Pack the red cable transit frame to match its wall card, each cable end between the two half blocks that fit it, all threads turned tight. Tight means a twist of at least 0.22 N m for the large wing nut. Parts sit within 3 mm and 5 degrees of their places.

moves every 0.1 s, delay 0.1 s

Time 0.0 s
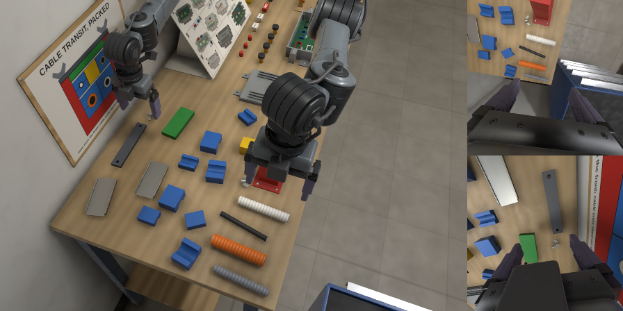C554 R433694432500600500407500536094e467634515 L518645339500600500593500464094e551611418

hold
B500500504
B500500513
B500500526
B500500539
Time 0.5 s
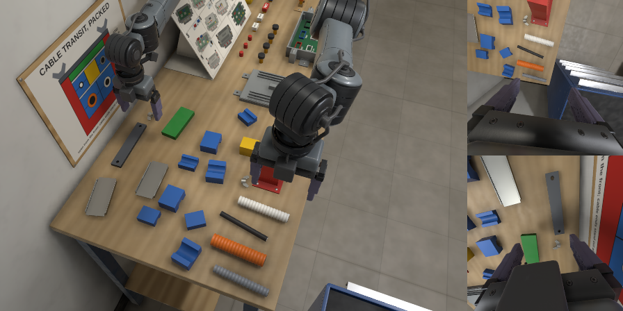C554 R434694429500600500406500534094e466634514 L522645339500600500594500467094e552611418

B500500551
B500500560
B500500567
B500500572
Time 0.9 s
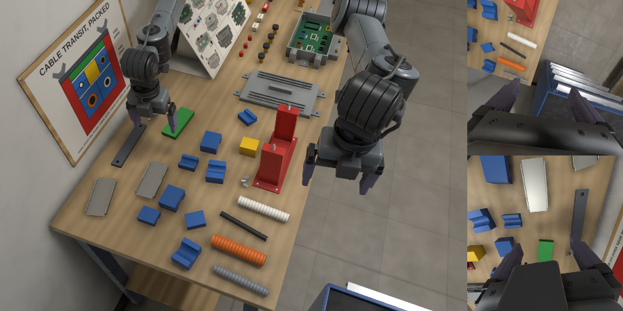C554 R449694413500600500401500515094e465634502 L553645341500600500599500485094e568611425

B500500574
B500500574
B500500571
B500500566
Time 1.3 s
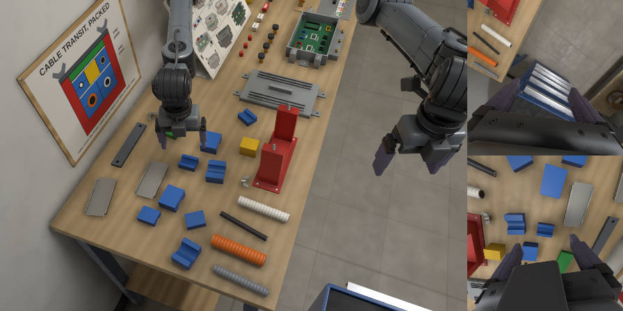C554 R468694399500600500400500495094e465634491 L583645349500600500600500505094e580611433

B500500558
B500500549
B500500538
B500500525
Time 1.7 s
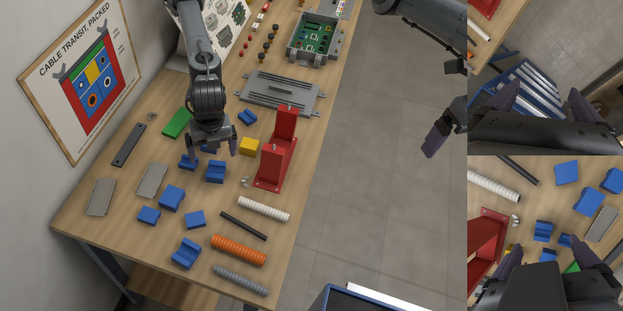C554 R486694391500600500402500479094e467634480 L608645361500600500598500522094e591611444

B500500512
hold
hold
hold
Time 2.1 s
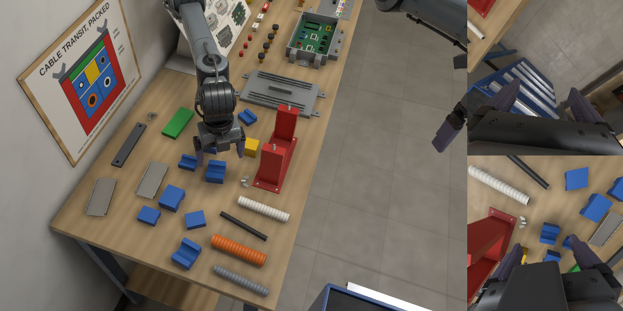C554 R489694390500600500403500475094e468634477 L612645364500600500597500525094e594611447

hold
R500501500 L500501500
R500507500e500507500 L500507500e500507500
R500515500e500516500 L500515500e500516500
R500520501e500521500 L500521501e500521500
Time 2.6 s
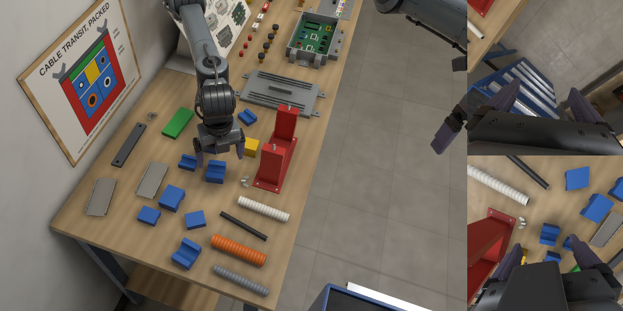C554 R489697390500600500403500475094e468637477 L612649364500600500597500525094e594615447

R500519500e500521500 L500520500e499521500
R500515500e500517500 L500515500e499516500
R500508500e500508500 L500507500e500508500
hold
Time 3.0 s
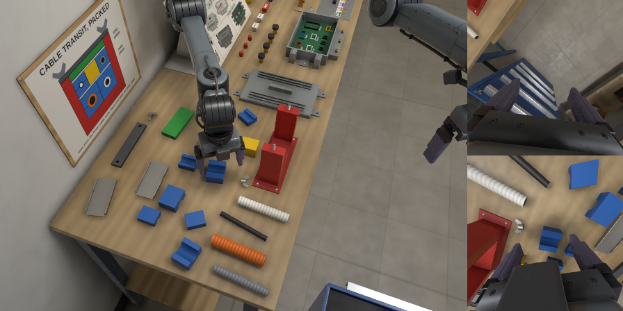C554 R489704390500600500403500475094e468644477 L612655364500600500597500525094e594622447

R500500499
hold
hold
R498502502500507500476
R496503504500515500500
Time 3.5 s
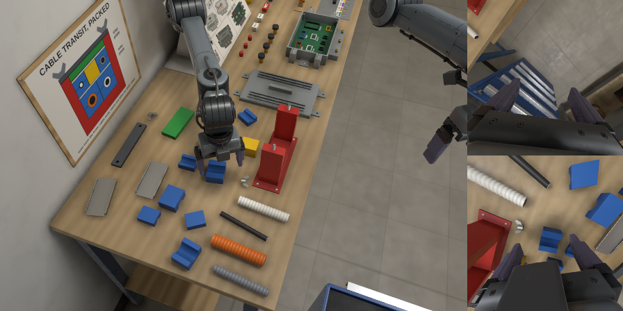C554 R489703389500600500403500475094e468644477 L612655364500600500597500525094e594621447

R494504506500520500500
R493505506500522500500
R494505506500519500500
R496503505500515500500
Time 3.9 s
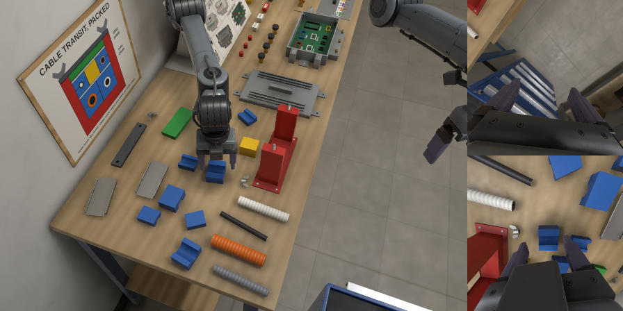C554 R487705392500600500400500503070e468644479 L613655364500600500597500525094e594621447

R498501502500508500500
hold
hold
R500509500
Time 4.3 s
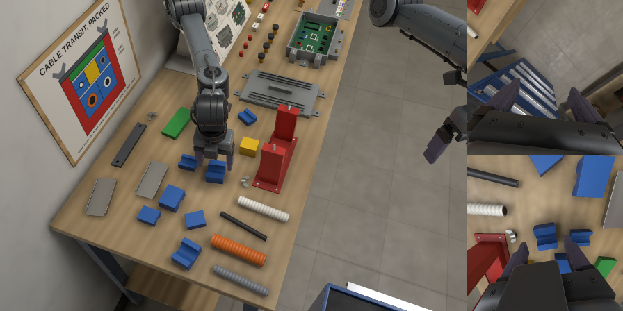C554 R486706393500600500401500517070e468644481 L613655364500600500597500525094e594621447

R499519500
R499523500 L500500500
R500523499
R500521499
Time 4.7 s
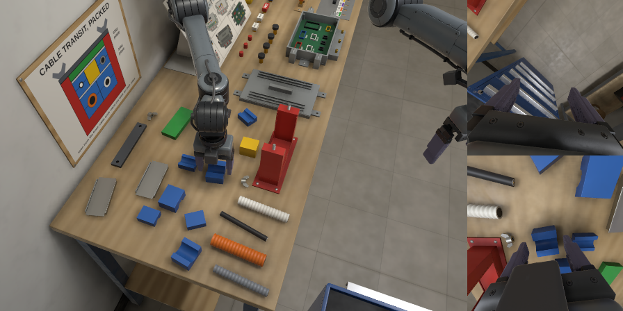C554 R485714393500600500401500517070e471644480 L612655364500600500597500525094e594621447

R500516500
R499509501
R499503500
hold
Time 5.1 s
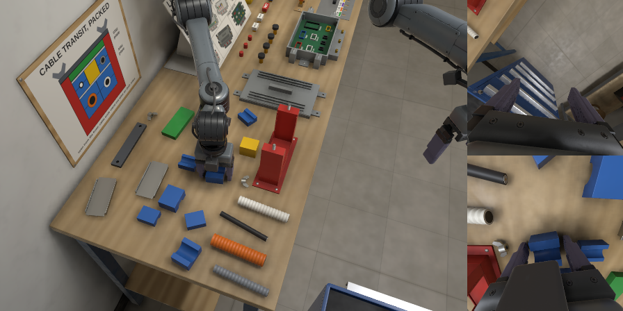C554 R485720393500600500401500517070e472644479 L612655364500600500597500525094e594621447

hold
R500500500500500500460
R500500500500500500460
R500500500500500500460
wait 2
R500500500500500500460
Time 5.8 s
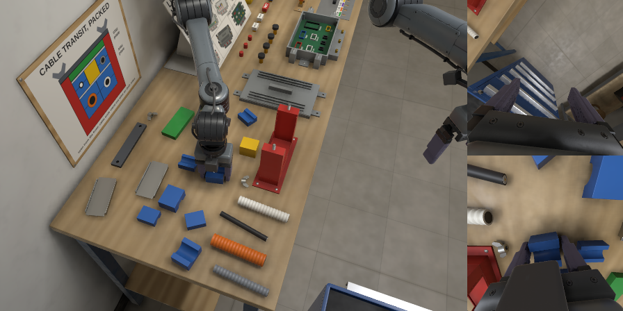C554 R485720393500600500401500517050e472644479 L612655364500600500597500525094e594621447

R500500500500500500490
R500500500500500500490
R500497500500500500490
R501485501
R504472502500501500500
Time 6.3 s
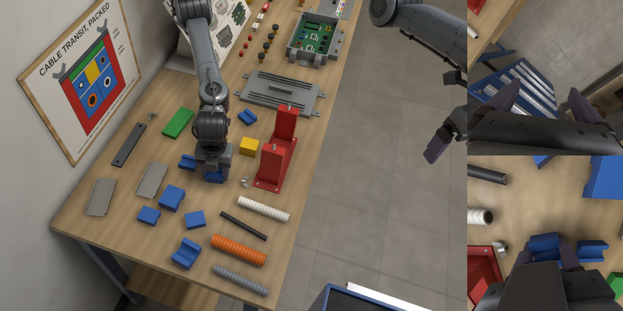C554 R486719393500600500401500517050e471644480 L613655364500600500597500525094e594621447

R514462506500502500500
R525456510500503499500
R534456513500504498500
R539458515500505497500
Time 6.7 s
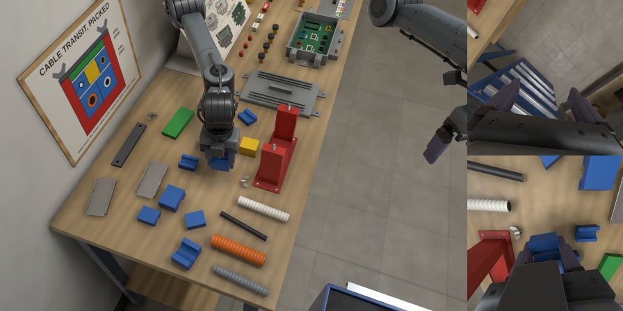C554 R493701396501600499402501520050e465644481 L612655364500600500597500525094e594621447

R542459517500505497500
R543459517500505497500
R545461517500506497500
R546465518499506496500
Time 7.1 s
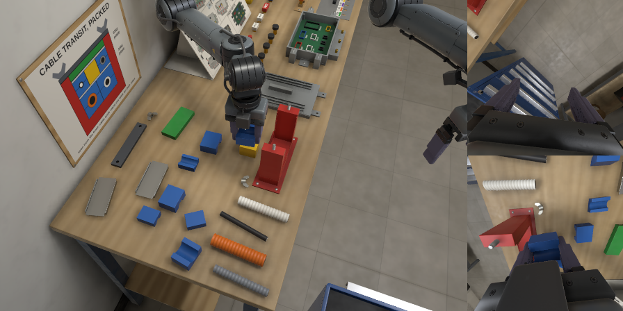C554 R512683403505600498404505528050e460643475 L612655364500600500597500525094e594621447

R547476518499506496500
R544489517500505497500
R529507510500503498500
R511519504
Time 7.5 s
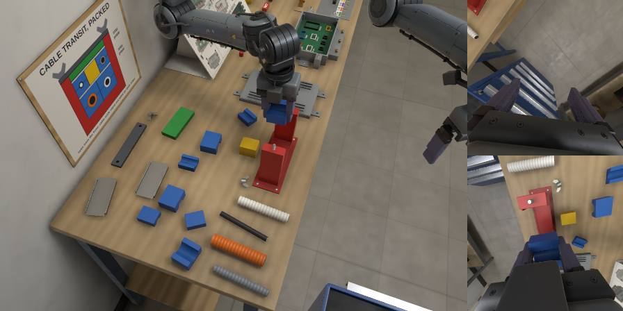C554 R531675410509600496407510535050e463644470 L613655364500600500597500525094e594621447

R501515501
R500505500
hold
hold
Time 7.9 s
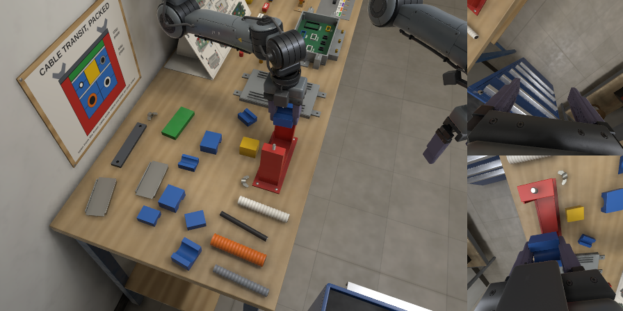C554 R532680411510599496407510536050e463644472 L612655364500600500597500525094e594621447

R499505499
R499509498
R500509499
R500505500
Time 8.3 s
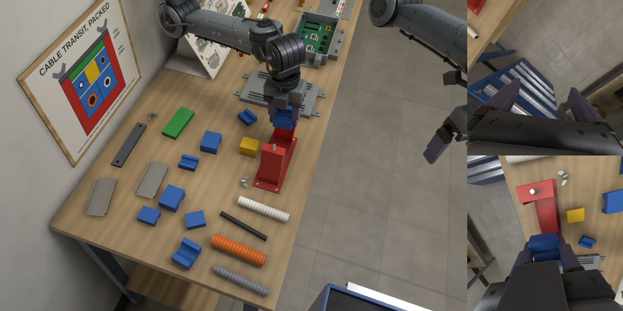C554 R532683410510599496407510536050e464644473 L612655364500600500597500525094e594621447

R499503501
R498502501501500500500
R499504501502500504500
R500507500503500508500
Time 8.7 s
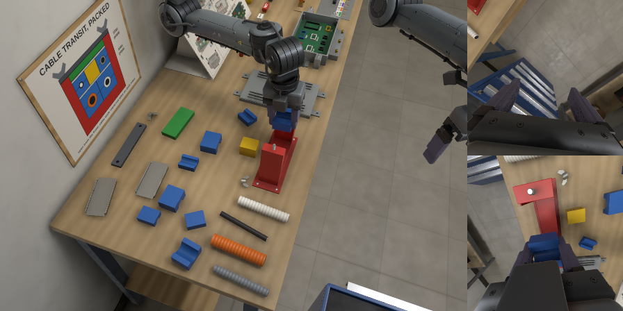C554 R532684411509600497407509536050e464644472 L612655364500600500597500525094e594621447

R500511499502500507500
R501515500502500504500
R501521501
R500526500
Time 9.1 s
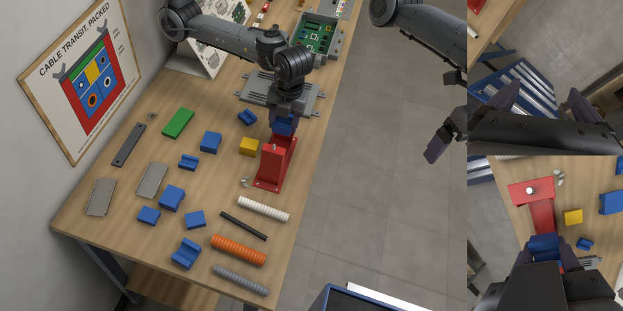C554 R532689410500600501407500536050e465644468 L612655364500600500597500525094e594621447

R500530501
R501531501
R501529501
R500527501
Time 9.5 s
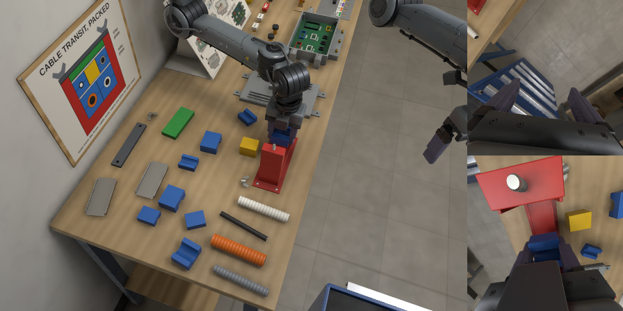C554 R532702411500600501407500536050e469644473 L612655364500600500597500525094e594621447

R500521501
R500515501
R500509500
R501505500
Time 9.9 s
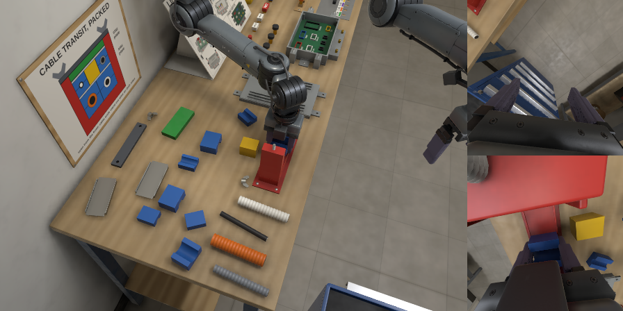C554 R532712411500600500407500536050e472644475 L612655364500600500597500525094e594621447

R501503500
hold
hold
R500502500500500500520
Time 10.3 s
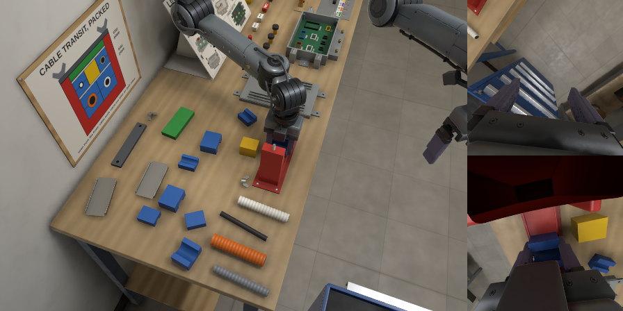C554 R532712411500600500407500536050e472644475 L612655364500600500597500525094e594621447

hold
hold
hold
hold
hold
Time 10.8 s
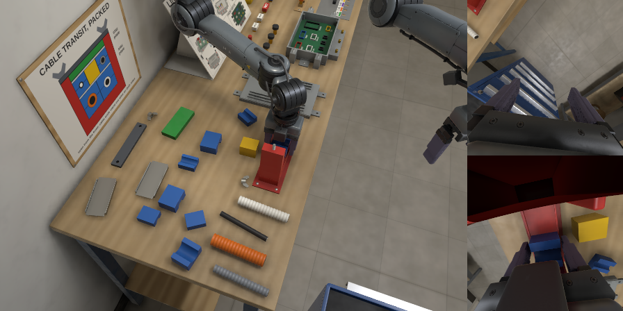C554 R532713411500600500407500536069e472644475 L613655364500600500597500525094e594621447

hold
hold
R500492501
R500479501
R494473497500492500500
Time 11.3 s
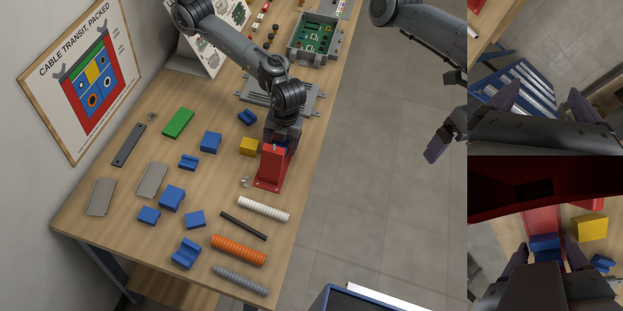C554 R532710411500600500407500536070e470644475 L613655364500600500597500525094e594621447

R484476491501478500500
R475484486501469500500
R470489483501464500500
R467492481500462500500
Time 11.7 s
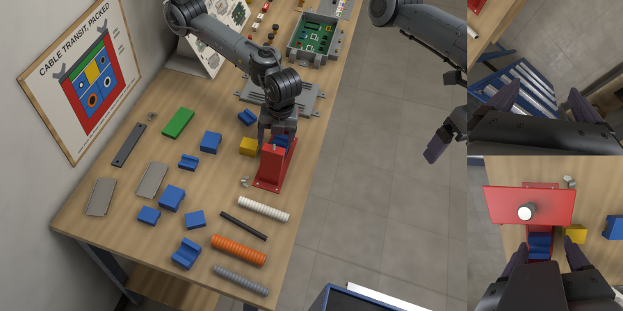C554 R526702407500600501400500509070e467644475 L612655364500600500597500525094e594621447

R466494479499462500500
R465495477499462501500
R465495475500462501500
R466496472500462500500
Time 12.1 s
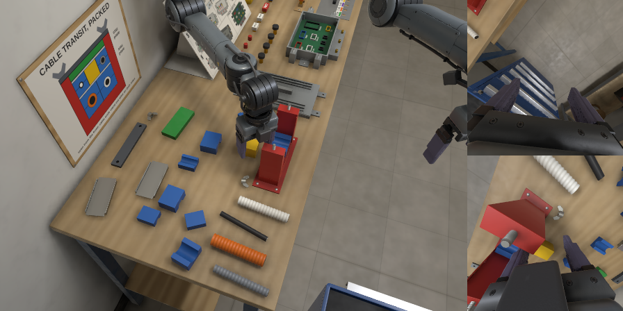C554 R511699399500600500412500452070e467644478 L612655364500600500597500525094e594621447

R467497471500462500500
R466498468500462500500
R466499465500462501500
R469501462500462501500
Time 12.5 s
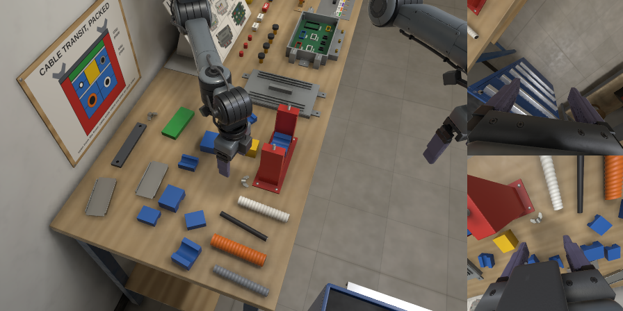C554 R495697386500600500452500412070e473644473 L612655364500600500597500525094e594621447

R471502460500462502500
R474503457499462504500
R476505454499463506500
R479506453498463507500
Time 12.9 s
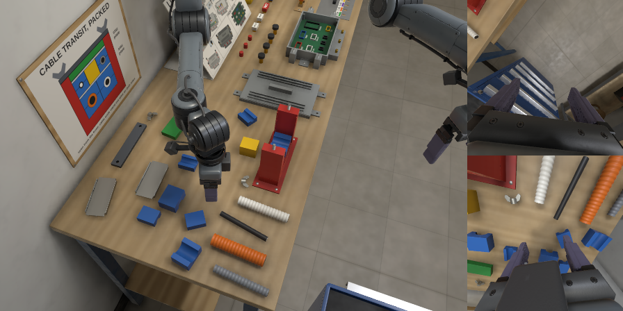C554 R481699366495600499516500401070e468641451 L612655364500600500597500525094e594621447

R482506452496463508500
R483506453494464508500
R483505454493466508500
R484504460493470507500
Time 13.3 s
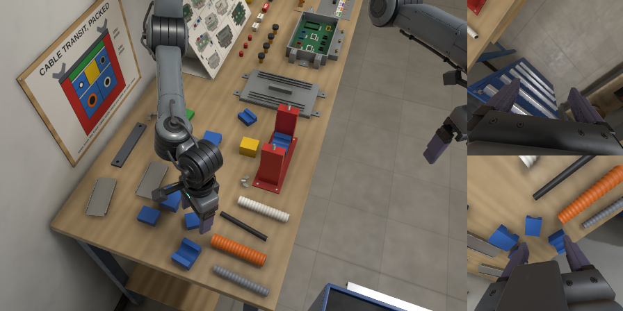C554 R474701348487599490561500421070e457634436 L613655364500600500597500525094e594621447

R488503470494477504500
R494502482496486502500
R498501492498494501500
hold
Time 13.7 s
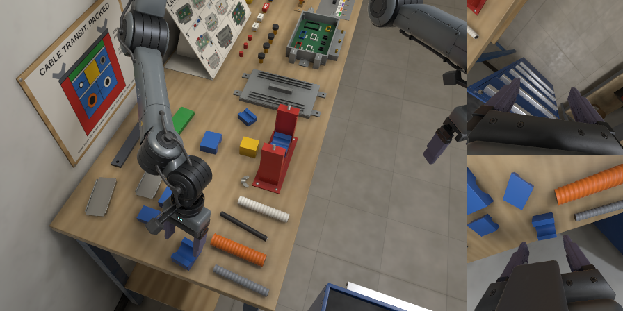C554 R468702334485596477585501448070e449625425 L612655364500600500597500525094e594621447

hold
R500509501
R501519501
R501524502
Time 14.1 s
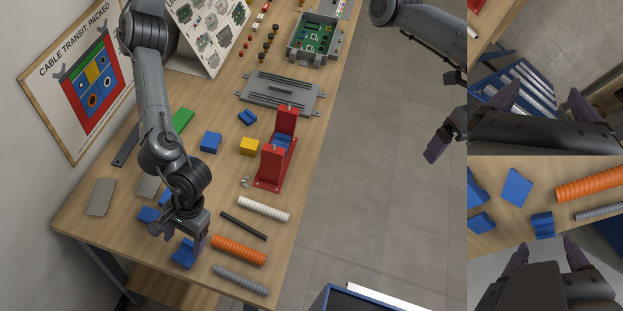C554 R468705334485596477585500448070e449625425 L612655364500600500597500525094e594621447

R501524501
R500521500
R501516500
hold
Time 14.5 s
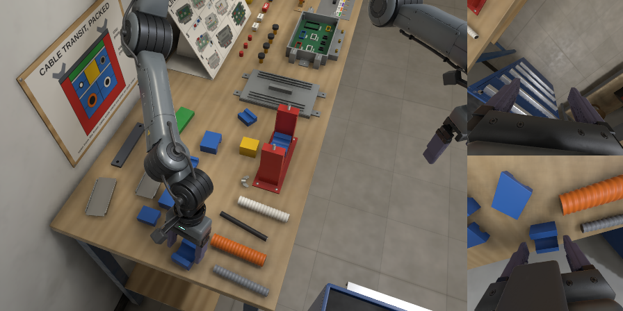C554 R468715334485596477585500448070e452624423 L612655364500600500597500525094e594621447

R500503501
hold
hold
R500499500500500500460
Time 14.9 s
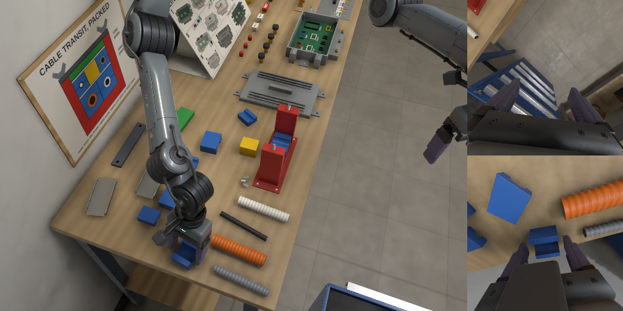C554 R468716334485596477585500448070e452625423 L612655364500600500597500525094e594621447

R500499500500500500460
R500500500500500500460
hold
R500500500500500500460
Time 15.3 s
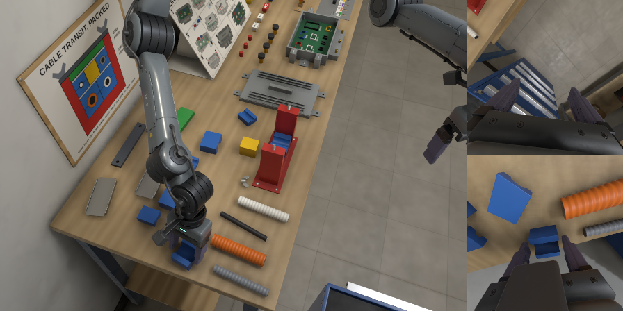C554 R468716334485596477585500448057e452625423 L612655364500600500597500525094e594621447

R500500499500500500460
R500498500499500500490
R501487502497502501490e492507512
R502474504494506503490e486510520
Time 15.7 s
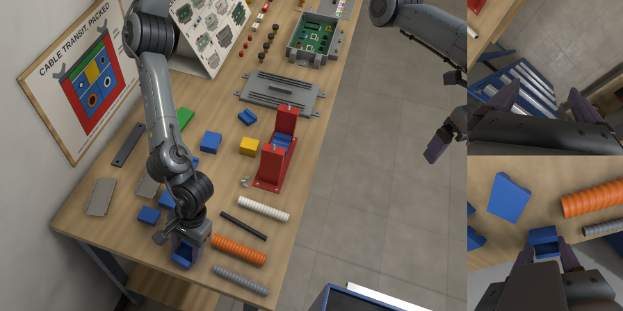C554 R468714335484596475585500447049e450626425 L612655364500600500597500525094e594621447

R505461509489510507500e480510524
R510453516486513510500
R517454525487513509500
R521458531490510506500
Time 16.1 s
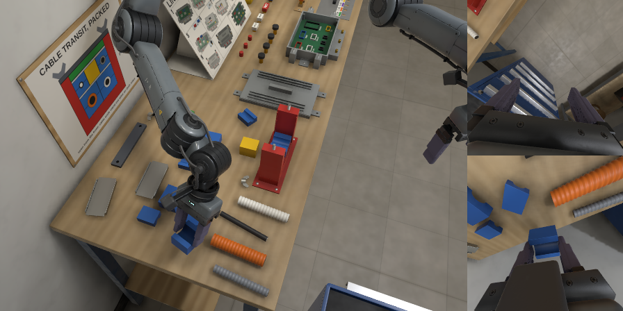C554 R473695341468587462574498433049e441629435 L612655364500600500597500525094e594621447

R524462535494506504500
R527466538497504502500
R531470539499501500500
R533473539502498498500
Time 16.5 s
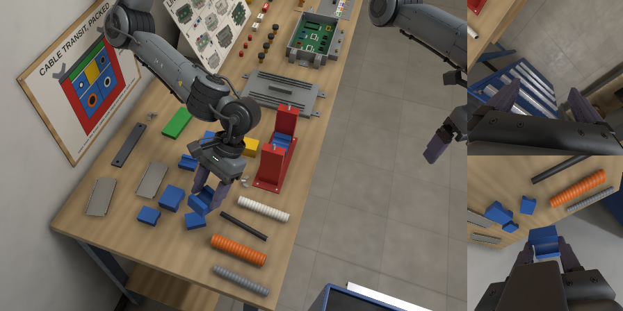C554 R483681355463583459570496429049e438630439 L612655364500600500597500525094e594621447

R536476540504495495500
R538479540505492493500
R541484540506489493500
R542488540507487493500
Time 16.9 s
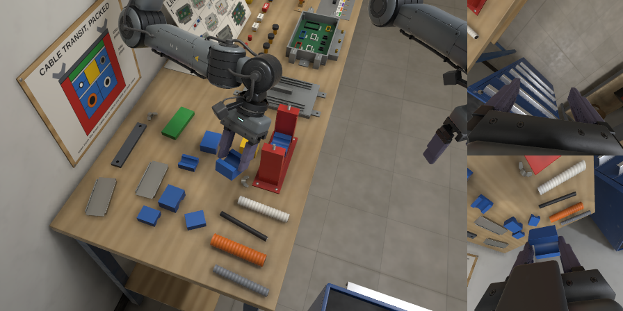C554 R499671373474588461576494436049e443636449 L612655364500600500597500525094e594621447

R544493541507485493500
R543499541507484494500e518509523
R542506539506484495500e515507520
R537511535505486495500e513506519
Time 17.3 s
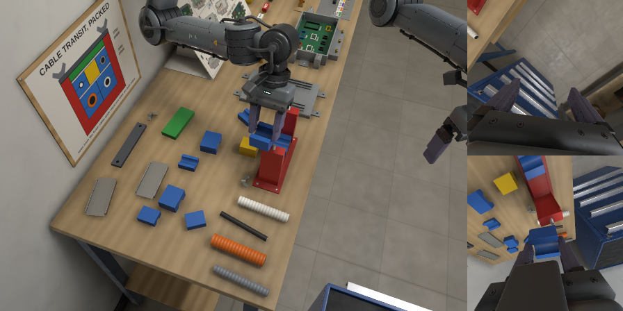C554 R521669392493594467590491457049e455642462 L612655364500600500597500525094e594621447

R524517523504491496500e505503513
R510520510502496498500
R501513502
R500504500
